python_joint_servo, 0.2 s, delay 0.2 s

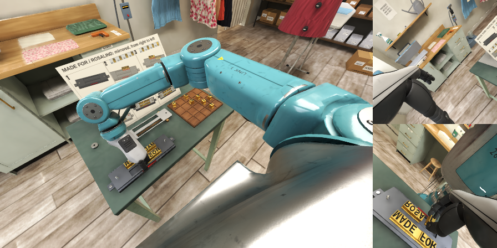R joints 91 13 -102 88 112 -88 -114, 377 -48 63, 14 2 -99, -98 -11 -14, 13, tips 15 32 124, 24 59 126, 6 60 125. L joints 104 56 -51 94 75 -105 30, 504 352 420, 0 0 -100, -100 0 0, 96, tips 15 12 123, 21 -106 124, 4 -106 125. Torso joints 330. Base. Head -38 52. Camera 119 -46 519, 49 -38 -79, -61 -79 0
right.servo_j([1.587, 0.226, -1.776, 1.534, 1.956, -1.534, -1.993])
right.gripper.move(0.013)
right.move_thumb(0.015, 0.032, 0.124)
right.move_index(0.024, 0.059, 0.126)
right.move_middle(0.006, 0.060, 0.125)
left.servo_j([1.817, 0.983, -0.883, 1.638, 1.306, -1.834, 0.525])
left.gripper.move(0.096)
left.move_thumb(0.015, 0.012, 0.123)
left.move_index(0.021, -0.106, 0.124)
left.move_middle(0.004, -0.106, 0.125)
torso.move(0.330)
base.move(0.000, 0.000, 0.000)
head.move(-0.660, 0.906)

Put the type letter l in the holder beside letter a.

right.servo_j([1.576, 0.196, -1.791, 1.491, 1.958, -1.563, -2.004])
right.gripper.move(0.000)
right.move_thumb(0.016, 0.043, 0.121)
right.move_index(0.023, 0.053, 0.123)
right.move_middle(0.006, 0.056, 0.123)
left.servo_j([1.817, 0.984, -0.883, 1.638, 1.306, -1.833, 0.524])
head.move(-0.658, 0.905)
